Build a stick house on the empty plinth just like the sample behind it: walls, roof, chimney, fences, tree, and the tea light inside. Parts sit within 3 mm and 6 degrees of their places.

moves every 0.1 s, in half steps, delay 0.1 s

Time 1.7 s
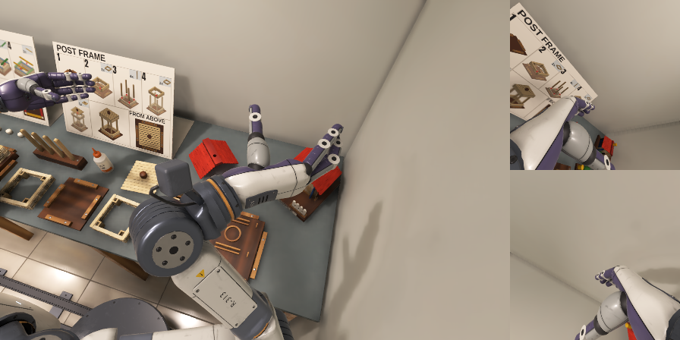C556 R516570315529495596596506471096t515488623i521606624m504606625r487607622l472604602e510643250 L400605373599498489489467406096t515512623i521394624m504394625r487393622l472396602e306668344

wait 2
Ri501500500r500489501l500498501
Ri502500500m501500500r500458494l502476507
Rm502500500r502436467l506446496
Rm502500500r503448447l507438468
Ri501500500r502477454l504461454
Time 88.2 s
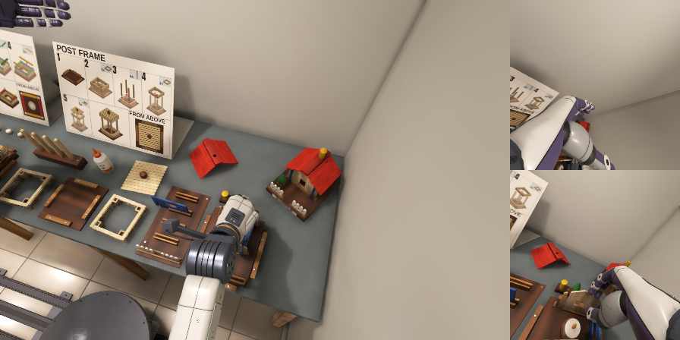C556 R495659319491594533543474586019t515530624i524564625m506564625r490540566l479539559e469619202 L410556368593498465466467412096t515512623i521394624m504394625r487393622l472396602e311619363

R572510474511482534500e508496515
R559526481511484529500e497522530
R536550488509490519500
R518568495505494509500
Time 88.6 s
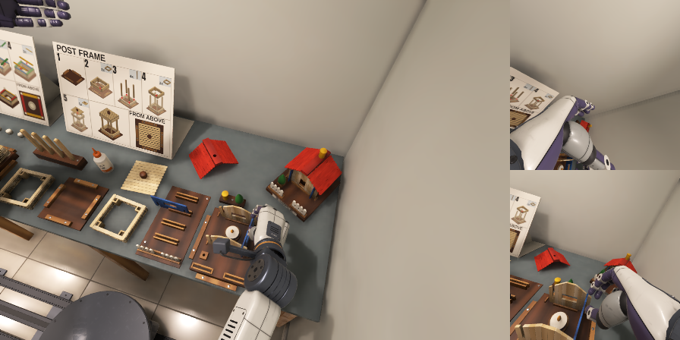C556 R506662315471589536540477589019t515530624i524564625m506564625r490540566l479539559e470619205 L410556368593498465466467412096t515512623i521394624m504394625r487393622l472396602e311619363

R505578498
R500572500
R497560501
R500540500
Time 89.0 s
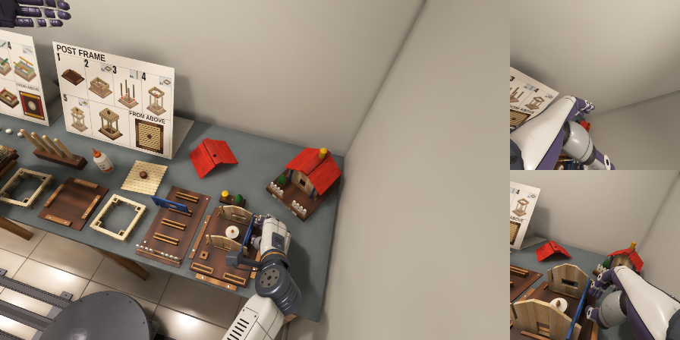C556 R507676315468587537538476589019t515530624i524564625m506564625r490540566l479539559e466627211 L410556368593498465466467412096t515512623i521394624m504394625r487393622l472396602e311619363

R500522500
R500508500
hold
hold
hold
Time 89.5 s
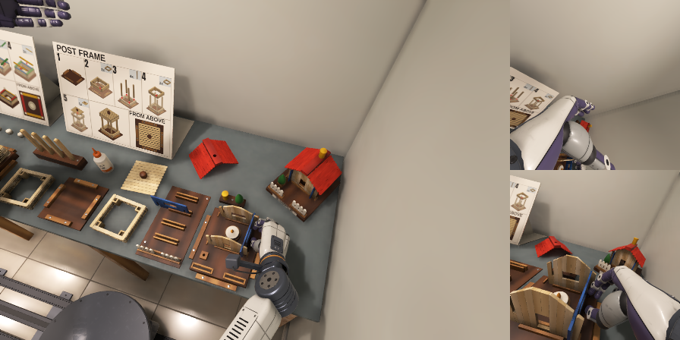C556 R507680315469588537538476589019t515530624i524564625m506564625r490540566l479539559e465630212 L410556368593498465466467412096t515512623i521394624m504394625r487393622l472396602e311619363

R498500499
R497500501
R495500502
R495500502
R493500501
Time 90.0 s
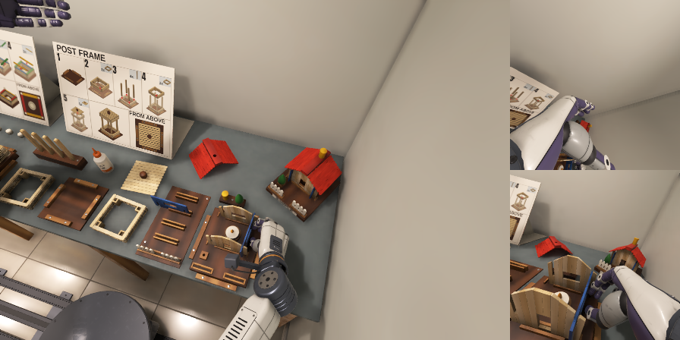C556 R506680315469588537539476589019t515530624i524564625m506564625r490540566l479539559e465630212 L410556368593498465466467412096t515512623i521394624m504394625r487393622l472396602e311619363

R495500502
R495500502
hold
R497500501
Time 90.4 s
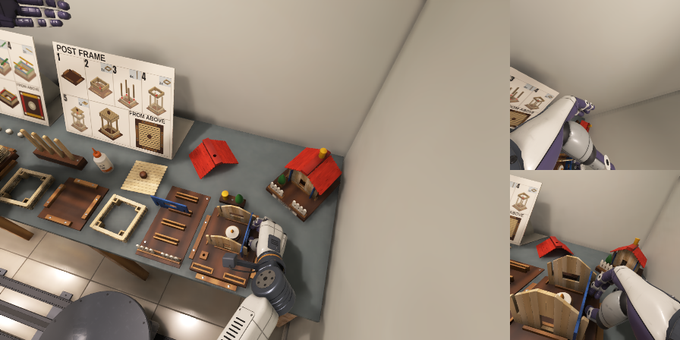C556 R505680316469588537538476589018t515530624i524564625m506564625r490540566l479539559e465630212 L410556368593498465466467412096t515512623i521394624m504394625r487393622l472396602e311619363

R497500501
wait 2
R500500500
R503500499
R505500498
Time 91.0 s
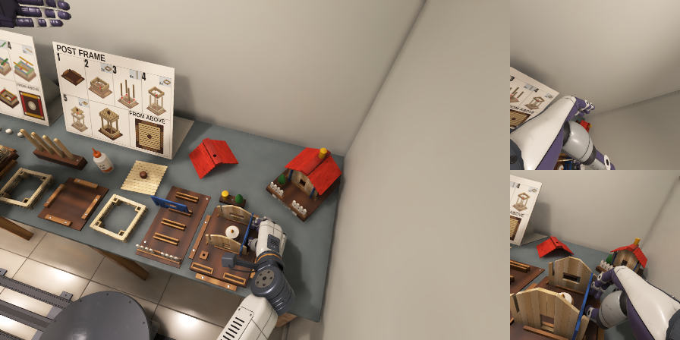C556 R505680316469588537539476589018t515530624i524563625m506564625r490540566l479539559e465630212 L410556368593498465466467412096t515512623i521394624m504394625r487393622l472396602e311619363

R508500497
R508500497
R507500499
hold
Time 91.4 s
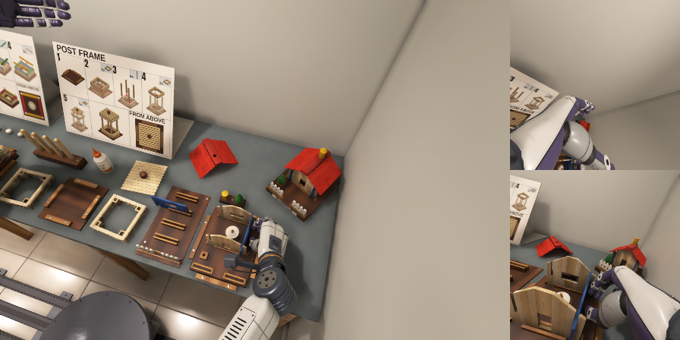C556 R506680315469588537538476589018t515530624i524563625m506564625r490540566l479539559e465630212 L410556368593498465466467412096t515512623i521394624m504394625r487393622l472396602e311619363

hold
hold
R500478500
R500452500
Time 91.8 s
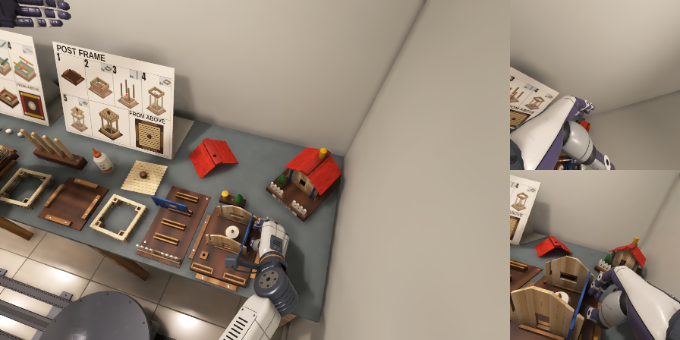C556 R506680315469588537538476589018t515530624i524563625m506564625r490540566l479539559e465630212 L410556368593498465466467412096t515512623i521394624m504394625r487393622l472396602e311619363

R500418500
R493402501498500499500e531444466
R463410514492500488500e534436465
R430438527485500475500e529440471
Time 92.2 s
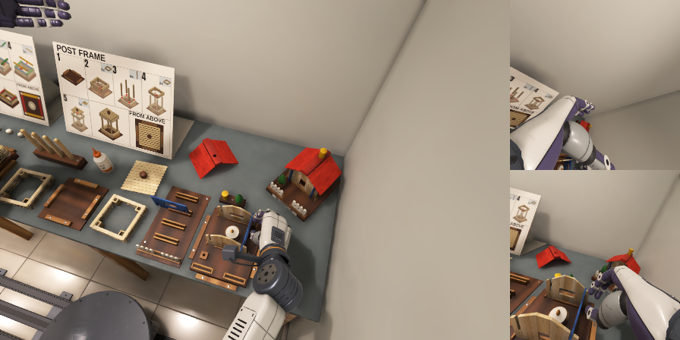C556 R505663316471589535538477590018t515530624i524563625m506564625r490540566l479539559e470620206 L410556368593498464466467412096t515512623i521394624m504394625r487393622l472396602e311619363

R404470537480500467500e516468490
R398488539479502464500e503504512
R398498539479502464500e489538533
R400500540479502464500
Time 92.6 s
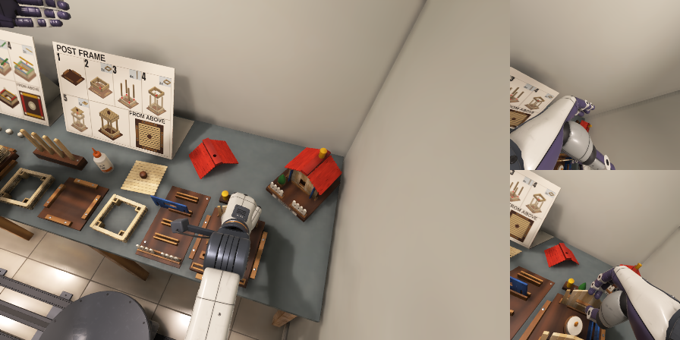C556 R486659322493597522533481592018t515530624i524563625m506564625r490540566l479539559e472619207 L410556368593498465466467412096t515512623i521394624m504394625r487393622l472396602e311619363

R403500539479502464500
R402500540480502462500
R402502540480502462500
R400502540479502464500
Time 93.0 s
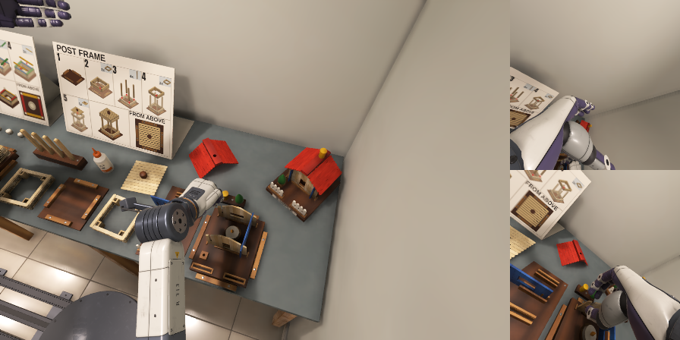C556 R468660329517598509531486594018t515530624i524563625m506564625r490540566l479539559e466632221 L410556368593498465466467412096t515512623i521394624m504394625r487393622l472396602e311619363

R400504540477502463500
R403506539479502464500
R417524532481502469500
R438542524487500476500
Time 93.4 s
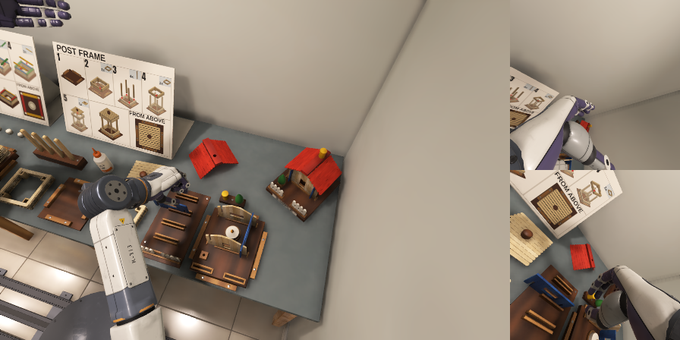C556 R452660335537593497530491595018t515530624i524563625m506564625r490540566l479539559e459639237 L410556368593498465466467412096t515512623i521394624m504394625r487393622l472396602e311619363

R465550513491500487500
R487544505496500494500
R498530499
R500516500
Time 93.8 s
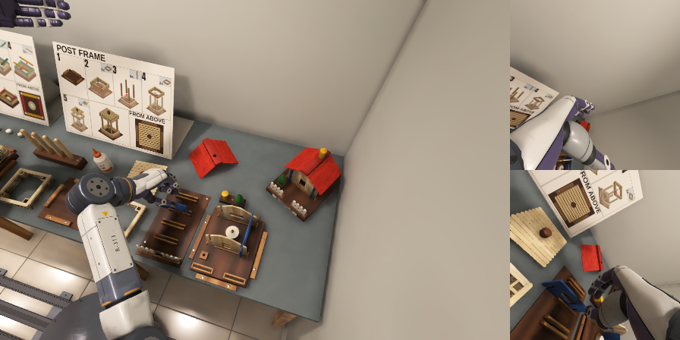C556 R446669337545589492529493595018t515530624i524563625m506564625r490540566l479539559e452644244 L410556368593499465466467412096t515512623i521394624m504394625r487393622l472396602e311619363

hold
hold
hold
hold
R498516499
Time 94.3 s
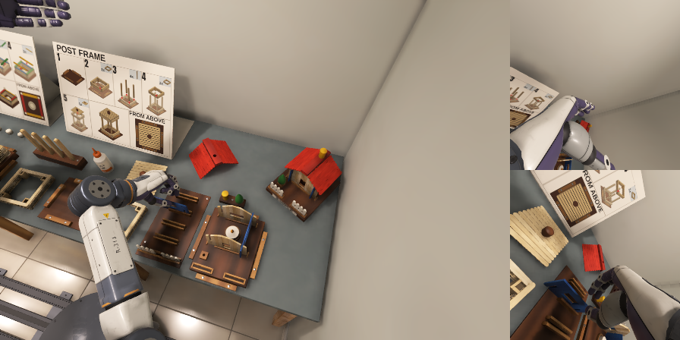C556 R446670338545589493529493595018t515530624i524563625m506564625r490540566l479539559e452644244 L410556368593498465466467412096t515512623i521394624m504394625r487393622l472396602e311619363

R496530498t500504500i500495500m500495500
R496538498
R498532499i500494500m500495500e499500493
R500518500t500504500i500494500m500494500
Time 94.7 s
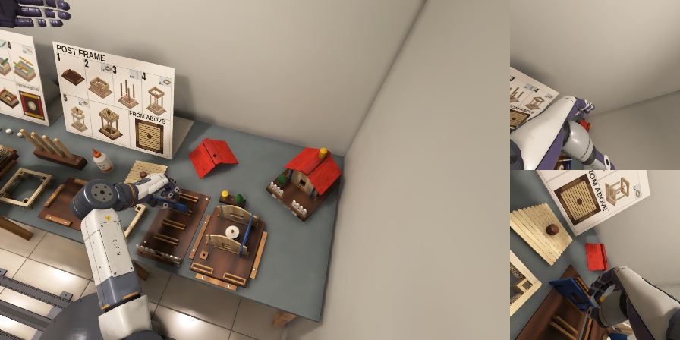C556 R446674337545589492529493595012t515533624i524560626m506560626r490540566l479539559e451645242 L410556368593498465466467412096t515512623i521394624m504394625r487393622l472396602e311619363

R500508500i500494500m500495500
Rt500504501i500494500m500494500
Rt500504500i500495499m500495499
Rt500503500i499499500
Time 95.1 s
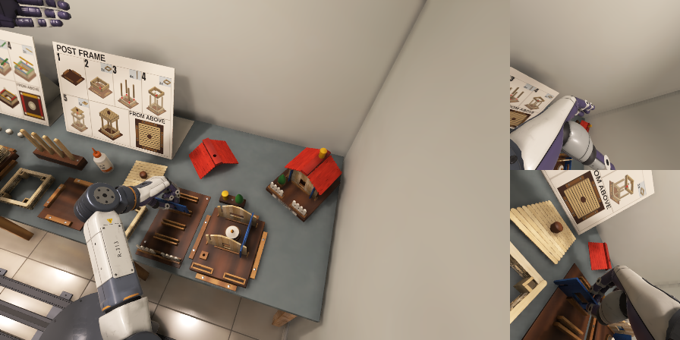C556 R446677337545589493529493595002t515537625i524553626m506554626r490540566l479539559e451645242 L410556368593498465466467412096t515512623i521394624m504394625r487393622l472396602e311619363

R500500500t501504498i499497498m500498498r500500499
Rt501505498r500500497l500500498
Ri499496499
Ri499497499r500500497l500500497
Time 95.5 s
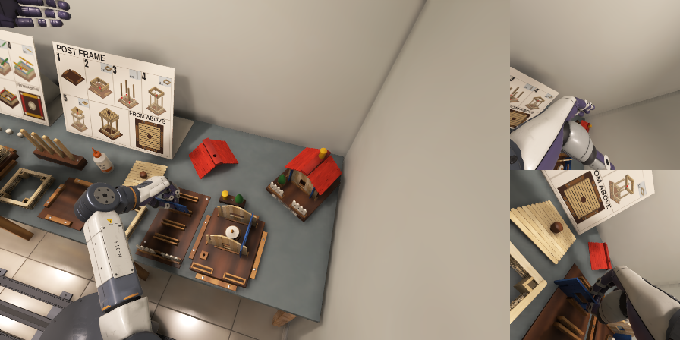C556 R446677337545589493529493595001t515537624i524553625m507553625r490540564l479539558e451645242 L410556368593498465466467412096t515512623i521394624m504394625r487393622l472396602e311619363

Rr500500497
hold
R500488500r500501498l500501498
R500468500
R505448498500494500500
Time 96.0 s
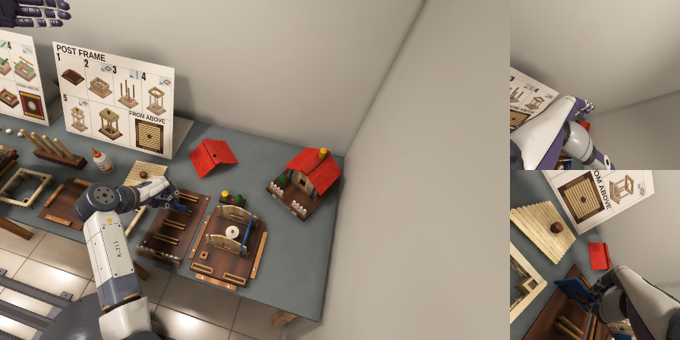C556 R446677337545589492529493595001t515537624i524553626m507554625r490540561l478540555e451645242 L410556368593498465466467412096t515512623i521394624m504394625r487393622l472396602e311619363

R511440494500486500500
R520444490500476500500
R526456488500466500500
R531468486500462500500
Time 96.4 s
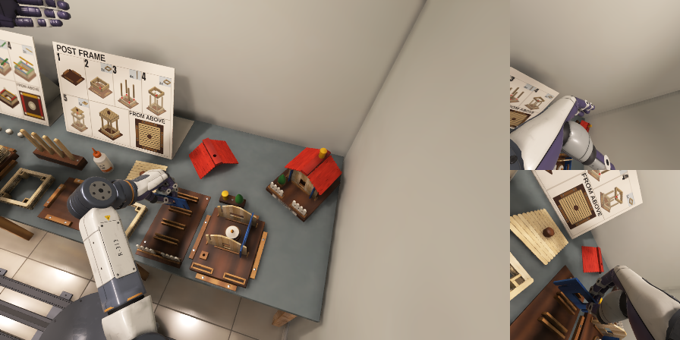C556 R447666337546589497521493597001t515537624i524553625m507554625r490541560l478540554e456641241 L409556369593498465466467412096t515512623i521394624m504394625r487393622l472396602e311619363

R531478486500460500500
R529482485499460502500
R529484485499460502500
R531484486500460500500
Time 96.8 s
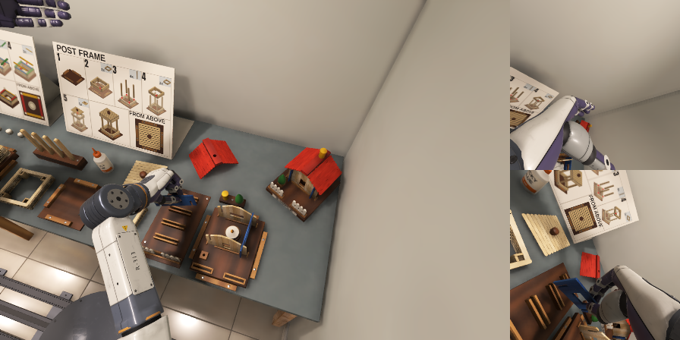C556 R453661334545589508495493600001t515537624i524553625m507554625r490541560l478540554e466632232 L410556368593498464466467412096t515512623i521394624m504394625r487393622l472396602e311619363

R531486486500460500500
R533484487500460500500
R531484486499460502500
R531484486499460502500
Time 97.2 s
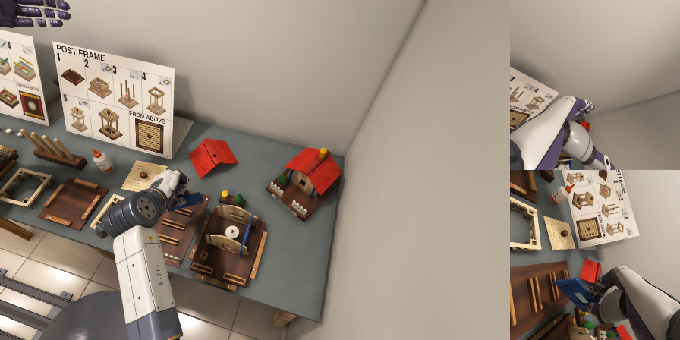C556 R459658332542589520469494595001t515537624i524553625m507554625r490541560l478540554e474621223 L410556368593498465466467412096t515512623i521394624m504394625r487393622l472396602e311619363

R532486484500460500500
R534486485500460500500
R534486485500460500500
R533484487499460502500
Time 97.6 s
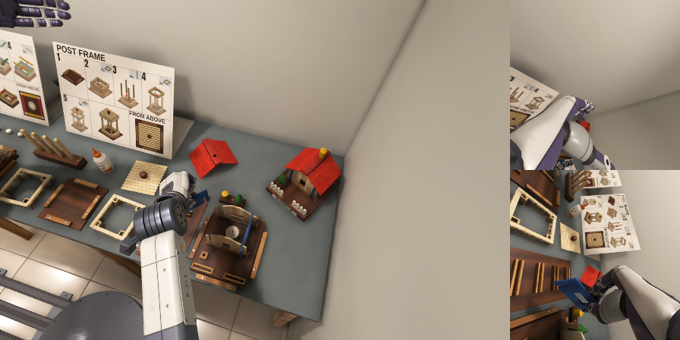C556 R465655330535589530445494583001t515537624i524553625m507554625r490541560l478540554e480608217 L410556368593498465466467412096t515512623i521394624m504394625r487393622l472396602e311619363

R533486487499460502500
R532484488499460502500
R530486487500460500500t499504498m500499500
R532484488502460501500
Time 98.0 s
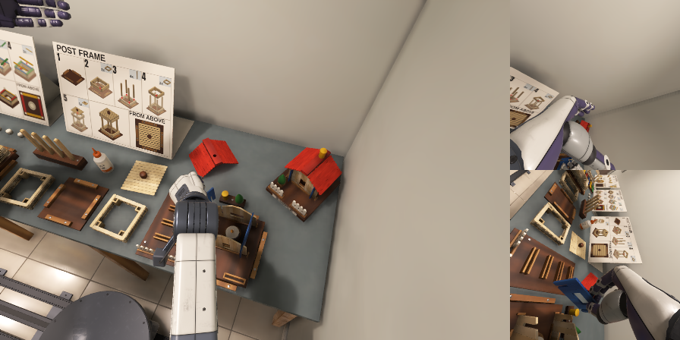C556 R471652327526589537425494566001t515537624i524553625m507554625r490541560l478540554e482601215 L410556368593498465466467412096t515512623i521394624m504394625r487393622l472396602e311619363

R533488487500458500500
R532494488500460500500
R529506489500462500500
R524516491500470500500e501510522
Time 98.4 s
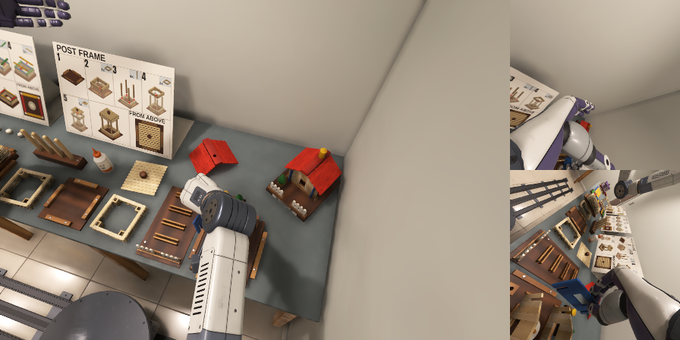C556 R477650325515589543410494543001t514537624i524552625m507554625r490541560l478540554e483601216 L410556368593498465466467412096t515512623i521394624m504394625r487393622l472396602e311619363

R515526496500480500500e501508518
R505526498500490500500t501505499i500499500m499497499
R501518498
R501508498
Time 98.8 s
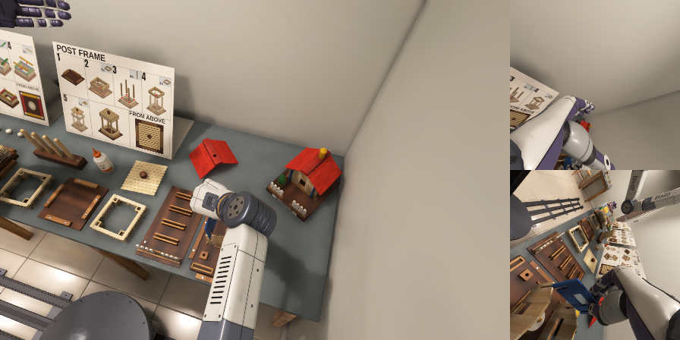C556 R480654324508589546405494529001t514537624i524553626m506554625r490541560l478540554e483604220 L410556368593499465466467412096t515512623i521394624m504394625r487393622l472396602e311619363

hold
hold
hold
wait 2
R500502500498496504500
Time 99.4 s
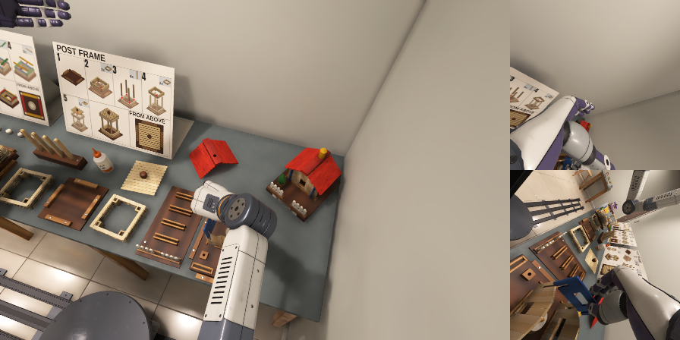C556 R480655324508589545405494529001t515538624i524553626m506554625r490541560l478540554e483604220 L410556368593498465466467412096t515512623i521394624m504394625r487393622l472396602e311619363

R500504500498494508500
R499504502498492510500
R502506501498494508500
R500512500499496506500
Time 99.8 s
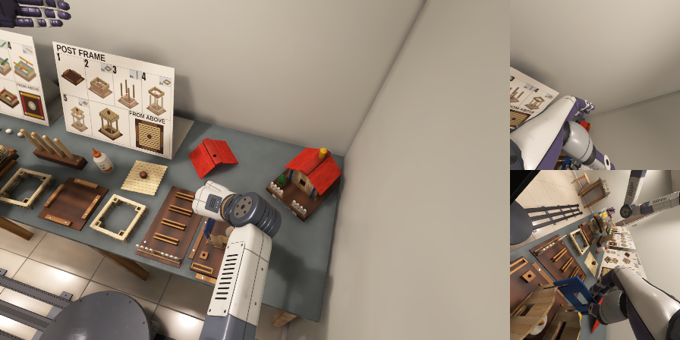C556 R479655324502590544404489525001t515538624i524553626m506554625r490541560l478540554e482605222 L410556368593498465466467412096t515512623i521394624m504394625r487393622l472396602e311619363

R500518500
R500518500
R500512500
Rt501504499i499497499m500498499
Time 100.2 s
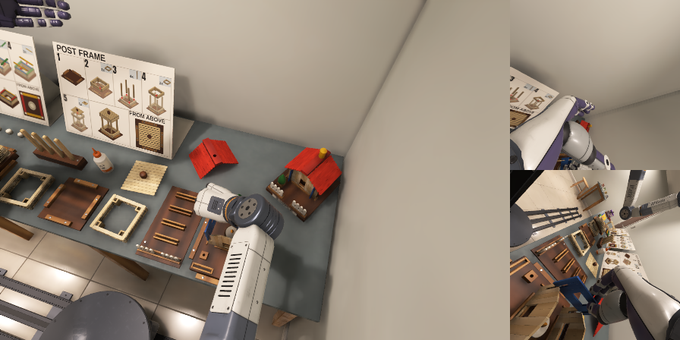C556 R479658324499590545404487524001t515538624i524553626m506554625r490541560l478540554e482607223 L410556368593498465466467412096t515512623i521394624m504394625r487393622l472396602e311619363

R500502500
hold
hold
R501506498503500497500
R500514496508500497500
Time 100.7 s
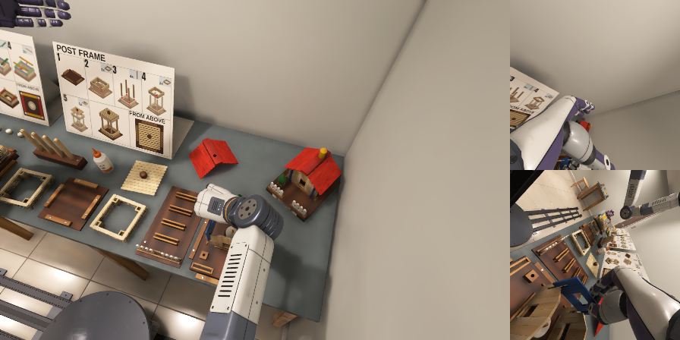C556 R479659324500590545404487524001t515537624i524553626m506553625r490541560l478540554e482607223 L410556368593498465466467412096t515512623i521394624m504394625r487393622l472396602e311619363

R500522496510500498500
R498524495510500498500
R499522497
R501520498
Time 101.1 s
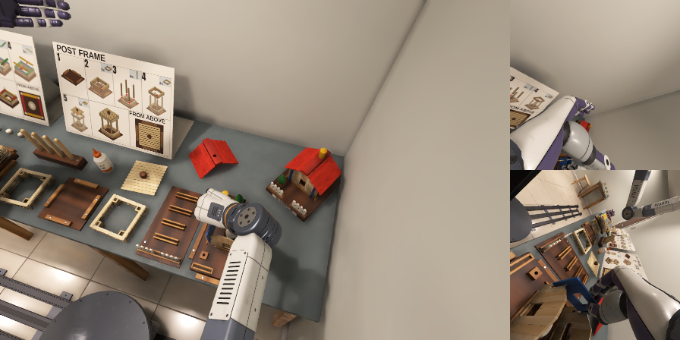C556 R479662323501587549404488524001t515537624i524553626m506553625r490541560l478540554e481608221 L410556368593498465466467412096t515512623i521394624m504394625r487393622l472396602e311619363

R500512500
R500508500
hold
hold
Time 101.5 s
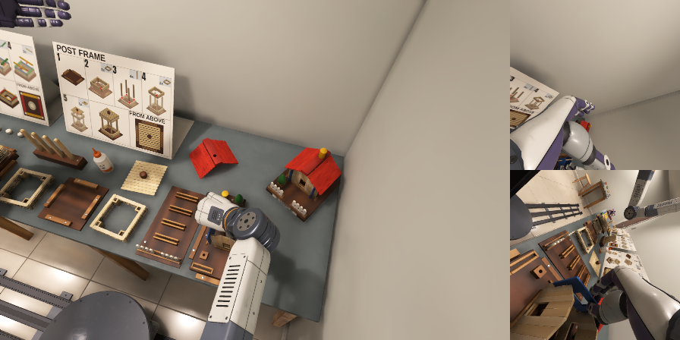C556 R479665323501586550404488524001t515537624i524553626m506553625r490541560l478540554e480610221 L410556368593498465466467412096t515512623i521394624m504394625r487393622l472396602e311619363

hold
R501506498503500499500
R500510496505500498500
R500510496505502498500
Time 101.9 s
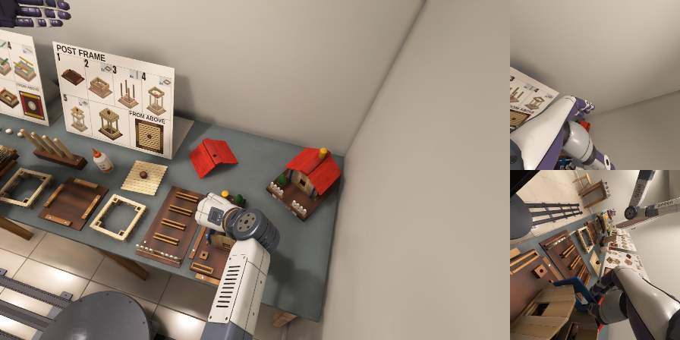C556 R479666323502586551404488523001t515537624i524553626m506553625r490541560l478540554e480610221 L410556368593498465466467412096t515512623i521394624m504394625r487393622l472396602e311619363

R499504497
R499502497502500501500
R499502497499500502500
R500504500495500502500
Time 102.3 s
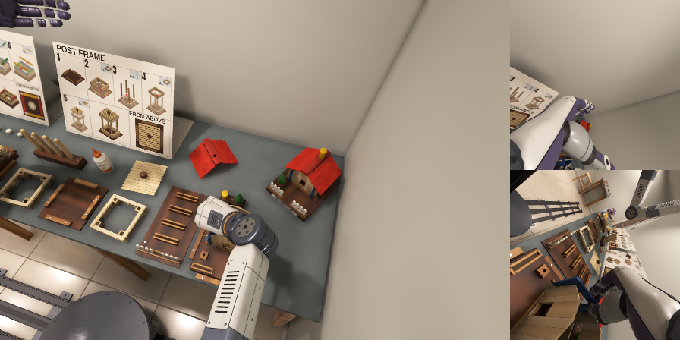C556 R479667322502585553404488524001t515537624i524553626m506553625r490541560l478540554e480610219 L410556368593498465466467412096t515512623i521394624m504394625r487393622l472396602e311619363

R502504505488500503500
R503506508485500504500
R502506510488500503500
R501508507492500503500
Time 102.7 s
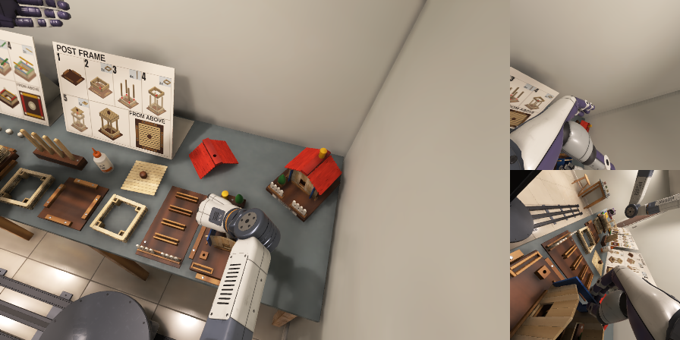C556 R480668323500589546404488525001t515537624i524553626m506553625r490541560l478540554e480611222 L410556368593498465466467412096t515512623i521394624m504394625r487393622l472396602e311619363

R500506504
R500506500
R500504500
hold
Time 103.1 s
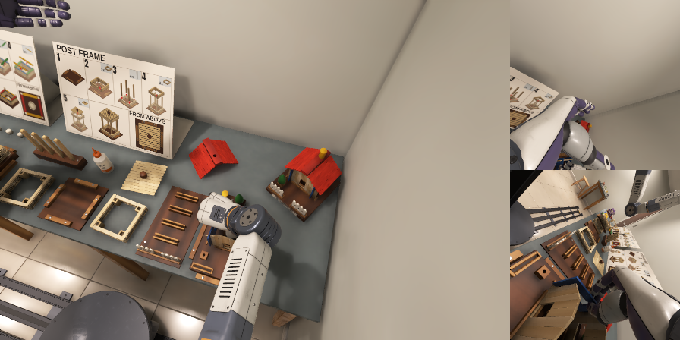C556 R480669324500590544404487525001t515537624i524553626m506553625r490541560l478540554e480611225 L410556368593498465466467412096t515512623i521394624m504394625r487393622l472396602e311619363

hold
hold
R501504498
R503510499
R503518499
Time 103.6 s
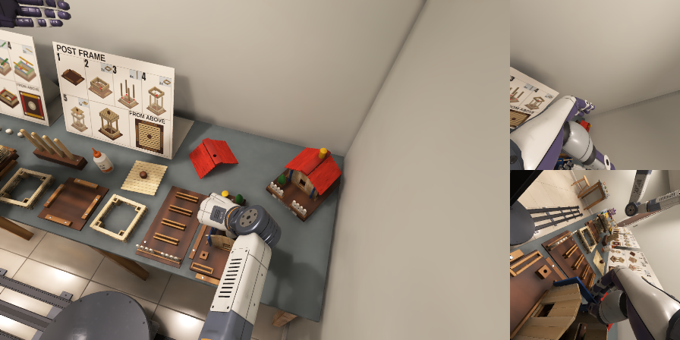C556 R480670324500590544404487525001t515537624i524553626m506553625r490541560l478540554e480612225 L410556368593498465466467412096t515512623i521394624m504394625r487393622l472396602e311619363

R500522500
R500522500
R500516500
Rt499504499
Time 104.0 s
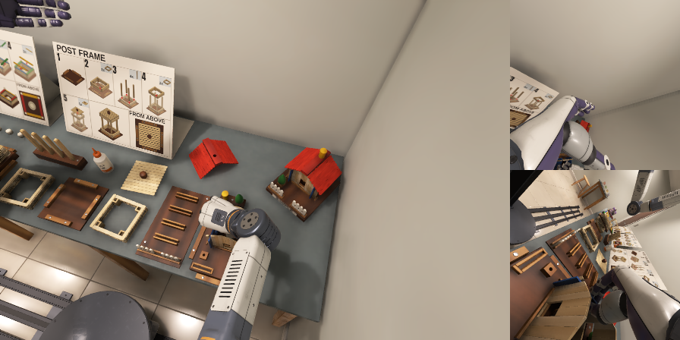C556 R480674324500590544404487525001t515537624i524553626m506553625r490541560l478540554e479613226 L410556368593498465466467412096t515512623i521394624m504394625r487393622l472396602e311619363

R500504500
R500502500
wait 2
Rt500502500i500499500m500499500
Rt501500500i500501500m500499500
Rt500498500i500502500m500502500
Rt500496500i500505500m500504500
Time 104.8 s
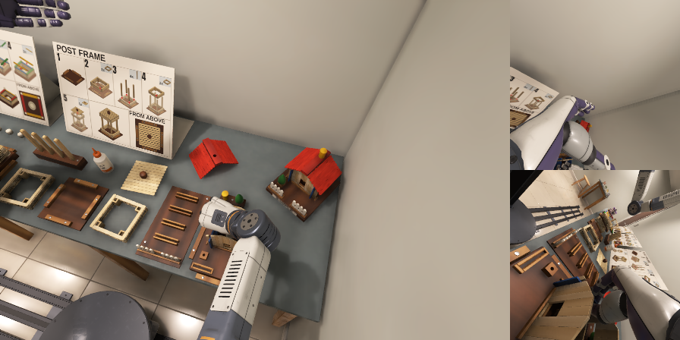C556 R480674324500590544404487525002t514537624i524553626m506554626r490541560l478540554e479614226 L410556368593498465466467412096t515512623i521394624m504394625r487393622l472396602e311619363

Rt500493500i500509500m500509500r500500501l500500501
Rt501495500m500507500r500500502l501499503
Rt501498500i500505500r500499503l501498503
Rt501501500i500501500r500499503l501499503
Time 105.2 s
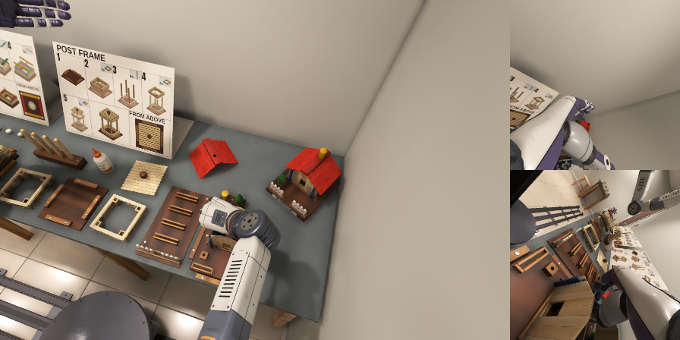C556 R480674324500590544404487525015t514531624i524561626m506561626r490541561l478540555e479614226 L410556368593498465466467412096t515512623i521394624m504394625r487393622l472396602e311619363

R500488500r500500502l500500502
R498468499500502500500r500500502l500500502
R494454495499510497500t500499500i500501500m500501500r500500502e512470475
R485452491499522497500e512460455
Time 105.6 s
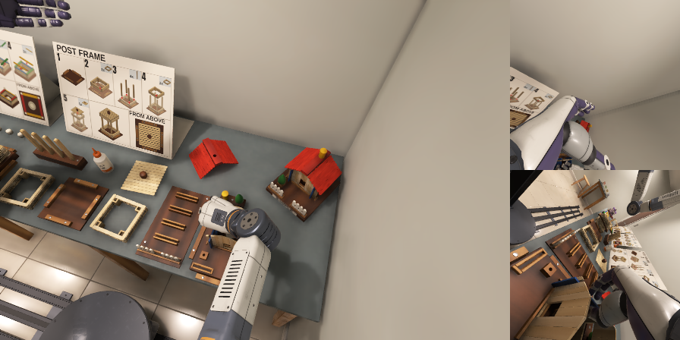C556 R480672324500590544404487525015t515532624i524562626m506562625r490540565l479539559e479613225 L410556368593498465466467412096t515512623i521394624m504394625r487393622l472396602e311619363

R476462485499532497500
R469478481499538497500
R469492481497540497500
R469500481497540497500
